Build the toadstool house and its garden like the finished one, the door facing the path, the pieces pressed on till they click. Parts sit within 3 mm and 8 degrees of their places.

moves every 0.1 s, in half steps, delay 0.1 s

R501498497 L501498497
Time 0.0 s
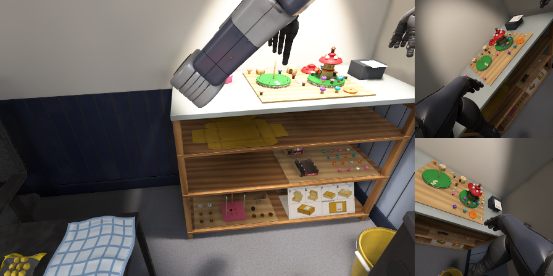C533 R648544439500600500524500597096t515488623i521606624m504606625r487607622l472604602e631548361 L554543426500600500476500403096t515512623i521394624m504394625r487393622l472396602e493539370

B502500501
R501500497 B508502505
L502500499 B517504511
B525506516
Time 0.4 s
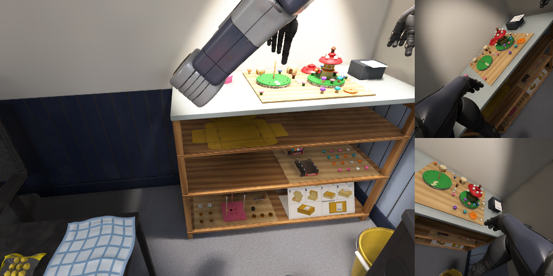C533 R647544441500600500523500597096t515488623i521606624m504606625r487607622l472604602e631547362 L553542427500600500477500403096t515512623i521394624m504394625r487393622l472396602e493539371

B532507520
B538509523
B544510527
B548511530
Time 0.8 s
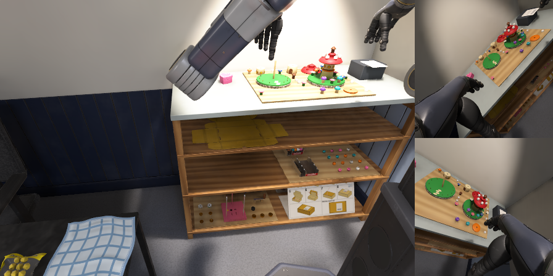C533 R638544461500600500517500599096t515488623i521606624m504606625r487607622l472604602e628547379 L546543441500600500483500401096t515512623i521394624m504394625r487393622l472396602e490539379

B551512532
B553513533
B554514534
B554513534
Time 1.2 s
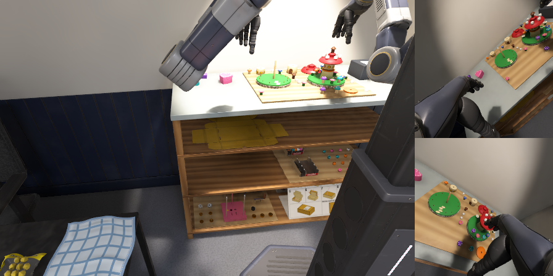C533 R623544490500600500506500600096t515488623i521606624m504606625r487607622l472604602e621547406 L533543460500600500493500400096t515512623i521394624m504394625r487393622l472396602e484539392

B552513533
B549512531
B545511528
B539509525
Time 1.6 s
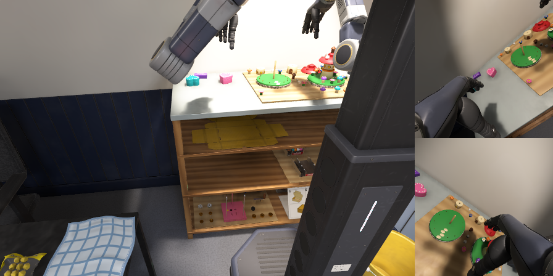C533 R604545516500600500496500600096t515488623i521606624m504606625r487607622l472604602e611548433 L517543478500600500504500400096t515512623i521394624m504394625r487393622l472396602e475539405

B533507521
B527506516
B519504512
B511502507
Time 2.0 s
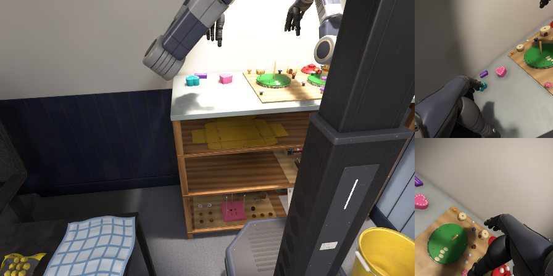C533 R592544531500600500490500600096t515488623i521606624m504606625r487607622l472604602e603548450 L508543488500600500510500400096t515512623i521394624m504394625r487393622l472396602e470539413

hold
hold
hold
hold
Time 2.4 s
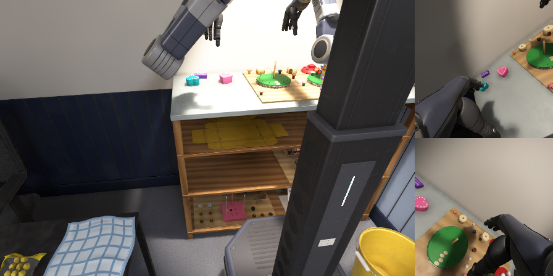C533 R590544532500600500490500599096t515488623i521606624m504606625r487607622l472604602e601548453 L507543488500600500510500401096t515512623i521394624m504394625r487393622l472396602e469539415

hold
hold
hold
hold
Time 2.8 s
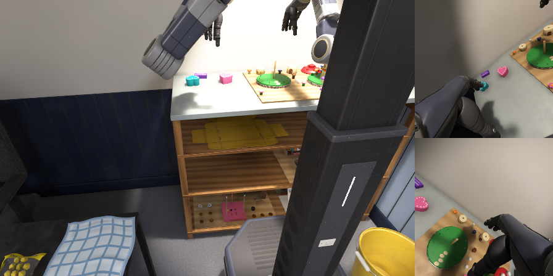C533 R590544533500600500490500599096t515488623i521606624m504606625r487607622l472604602e601547454 L506543489500600500510500401096t515512623i521394624m504394625r487393622l472396602e469539415

hold
hold
R502500499 L502500499
R502508499e499508503 L502508499e499508503
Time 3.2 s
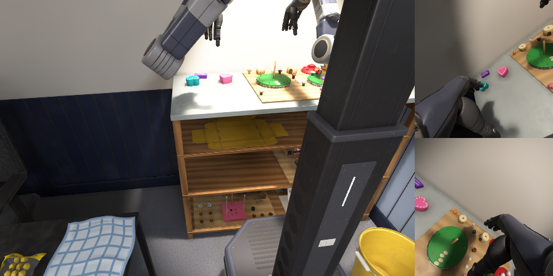C533 R590544533500600500490500599096t515488623i521606624m504606625r487607622l472604602e601548454 L507543489500600500510500401096t515512623i521394624m504394625r487393622l472396602e469539415

R502520499e499522503 L502520499e499522503
R503534498e499534503 L502532499e499534503
R503544498e502542499 L503544498e502542499
R502552499e503546493 L502552496e506548491
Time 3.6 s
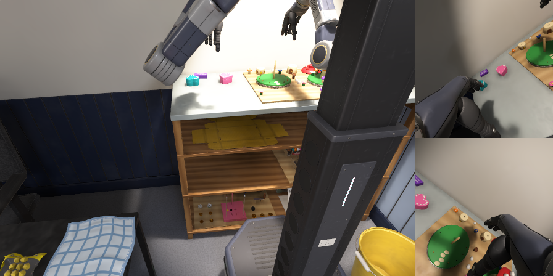C533 R590550533500600500490500599096t515488623i521606624m504606625r487607622l472604602e602552454 L506549489500600500510500401096t515512623i521394624m504394625r487393622l472396602e469543415

R502546499e501542497 L501546497e504544495
R501538497e500540500 L502538499e499540503
R501536497e499538503 L503536498e498538504
R503538498e499538503 L503538498e499540503
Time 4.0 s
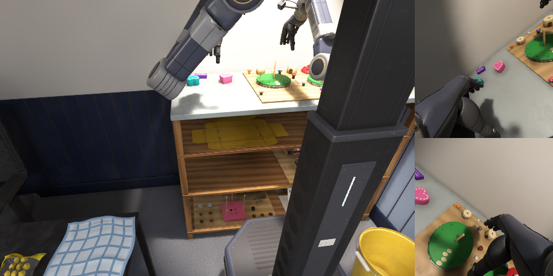C533 R590561533500600500490500599096t515488623i521606624m504606625r487607622l472604602e602562453 L506559489500600500510500401096t515512623i521394624m504394625r487393622l472396602e469553414

R503540498e500540500 L501542497e502542499
R502538499e500540500 L501540497e500540500
R502538499e500540500 L503538498e499538503
R502538499e501538502 L503536498e499538503
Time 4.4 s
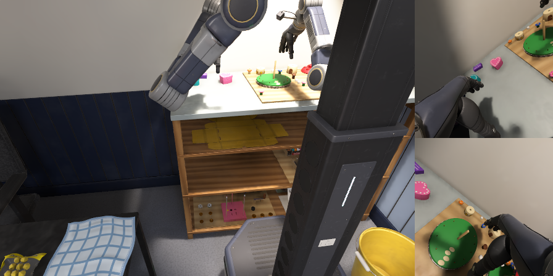C533 R590570533500600500490500599096t515488623i521606624m504606625r487607622l472604602e602571453 L506569489500600500510500401096t515512623i521394624m504394625r487393622l472396602e470563413

R502536496e499538503 L502534499e498538504
R502536496e498538504 L502536499e498538504
R502530499e496536505 L501532497e495536508
R502520499e495528508 L501520497e493526512
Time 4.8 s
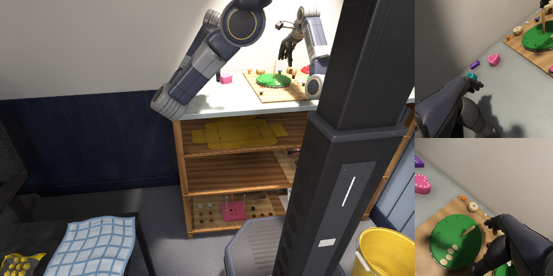C533 R590579533500600500490500599096t515488623i521606624m504606625r487607622l472604602e602580453 L507577489500600500510500401096t515512623i521394624m504394625r487393622l472396602e469571414

hold
L503500498
hold
hold
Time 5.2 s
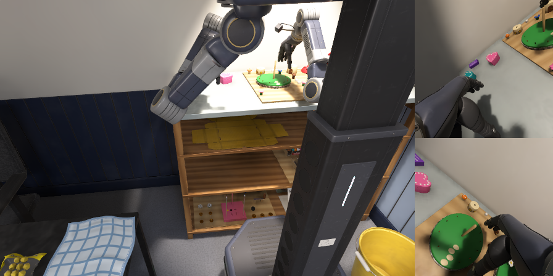C533 R590580533500600500490500599096t515488623i521606624m504606625r487607622l472604602e601583454 L507579489500600500510500401096t515512623i521394624m504394625r487393622l472396602e469575415

hold
hold
R500496500501500502500
R499486506505500504500e504496509
R494470513507498507500e510492520
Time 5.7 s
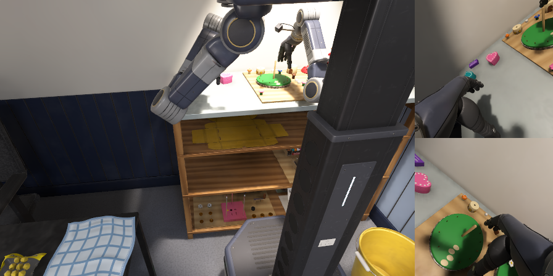C533 R590579533499600500490499599096t515488623i521606624m504606625r487607622l472604602e601583454 L507579489500600500510500401096t515512623i521394624m504394625r487393622l472396602e469575415

R493452519511496510500e515488531
R491438523513494513500e520484537
R492426524517494515500e528480544
R494416523520492516500e539476549
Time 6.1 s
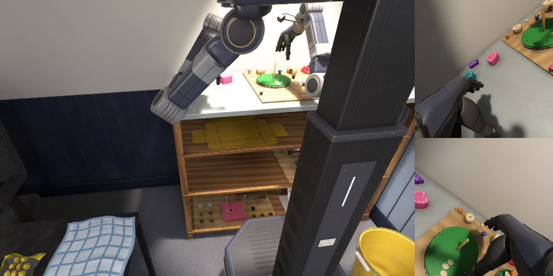C533 R587568538491599509486490599096t515488623i521606624m504606625r487607622l472604602e604581460 L507579489500600500510500401096t515512623i521394624m504394625r487393622l472396602e469575415

R496410519519490514500e548470552
R500408514519490511500e558464553
R504414509517490508500e571462549
R508424502515488505500e580460546
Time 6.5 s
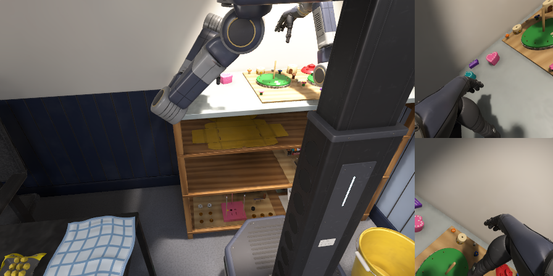C533 R586548543481596523481474595096t515488623i521606624m504606625r487607622l472604602e615574471 L507579489500600500510500401096t515512623i521394624m504394625r487393622l472396602e469575415

R516438495512488500500e590456539
R521456489506488494500e596454530
R528476484499490491500e600450518
R533494481493494490500e600450506
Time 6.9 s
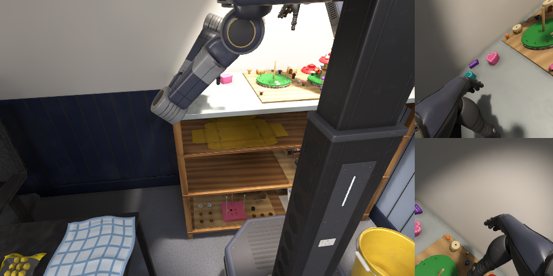C533 R590536543482595527472469591096t515488623i521606624m504606625r487607622l472604602e635564480 L507579489500600500510500401096t515512623i521394624m504394625r487393622l472396602e469575415

R538510478490496488500e598452496
R544524476485498488500e592452488
R550532477482502488500e583454481
R550534477481504489500e571458477
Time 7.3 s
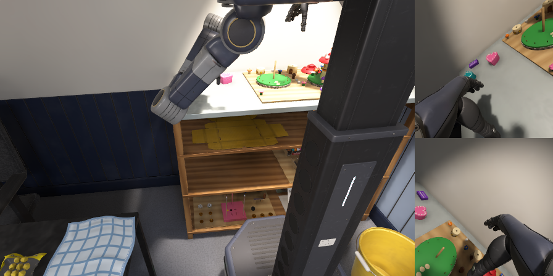C533 R599540538491598518468480593096t515488623i521606624m504606625r487607622l472604602e657553480 L507579489500600500510500401096t515512623i521394624m504394625r487393622l472396602e469575415

R547534477479506490500e561462477
R542532477483506492500e551466476
R535526480486506493500e537476480
R526518485490504495500e525482486
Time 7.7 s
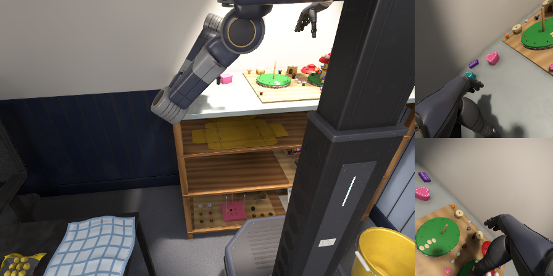C533 R609548532498600504471496596096t515488623i521606624m504606625r487607622l472604602e671545474 L507579489500600500510500401096t515512623i521394624m504394625r487393622l472396602e469575415

R515510490493502497500e512492492
Re505498497
hold
hold
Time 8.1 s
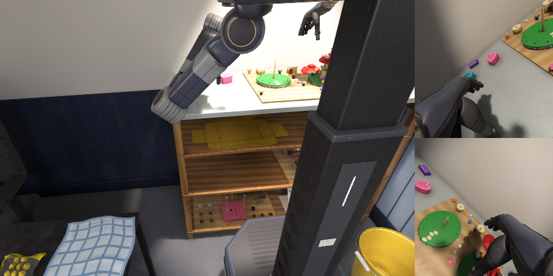C533 R612550531500600500472500596096t515488623i521606624m504606625r487607622l472604602e675542472 L507579489500600500510500401096t515512623i521394624m504394625r487393622l472396602e469575415

hold
hold
hold
R501496497
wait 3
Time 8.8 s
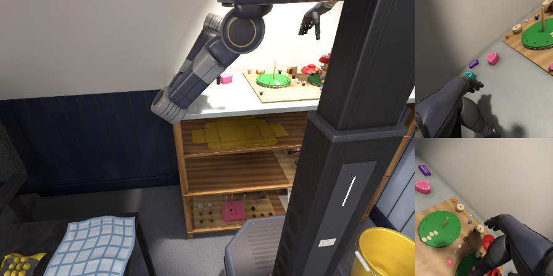C533 R612549531500600500472500596096t515488623i521606624m504606625r487607622l472604602e675542472 L507579489500600500510500401096t515512623i521394624m504394625r487393622l472396602e469575415

Re509488496
Re527458490
Re535440484
Re533434481
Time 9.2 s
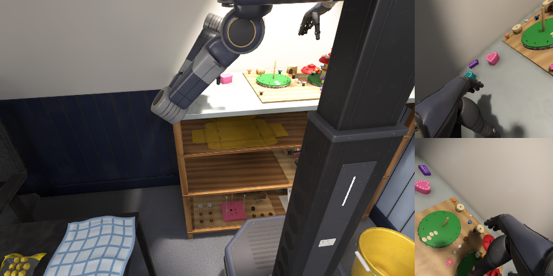C533 R612549531501600500472500596096t515488623i521606624m504606625r487607622l472604602e677538471 L507579489500600500510500401096t515512623i521394624m504394625r487393622l472396602e469575415

Re527432482
Re524430482
Re517424479
Re511440483
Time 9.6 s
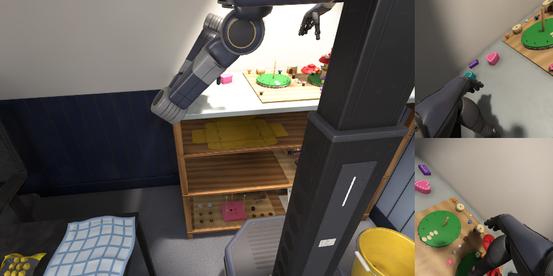C533 R612549531500600500472500596096t515488623i521606624m504606625r487607622l472604602e684522467 L507579489500600500510500401096t515512623i521394624m504394625r487393622l472396602e468575415

hold
hold
hold
hold
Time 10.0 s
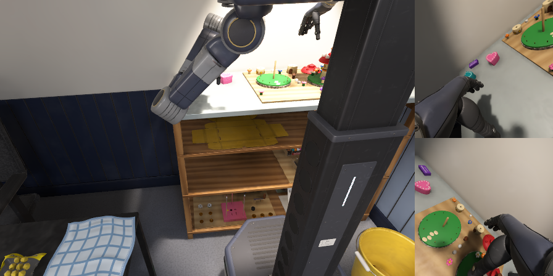C533 R612549531500600500472500596096t515488623i521606624m504606625r487607622l472604602e685515464 L507579489500600500510500401096t515512623i521394624m504394625r487393622l472396602e469575415

Rr500498500
Ri501500500m501500500r500475500l501490505
Ri502500500m502500500r501445484l504460505
Rr502440459l507438484
Ri502500500r502460446l506447458
